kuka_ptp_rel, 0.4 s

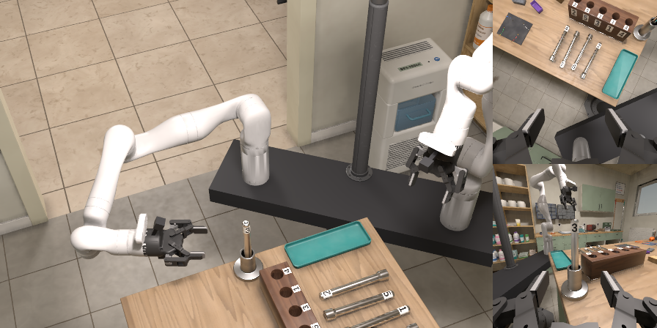R joints -48 87 -70 57 -12 100 104, 549 -316 125, -29 96 1, 96 29 -1, 75. L joints 25 -15 5 101 1 74 4, 355 229 304, 32 -12 -94, -40 -92 -2, 85. Camera 1531 211 1549, -65 -25 -72, -32 95 -4

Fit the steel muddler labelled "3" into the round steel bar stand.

END
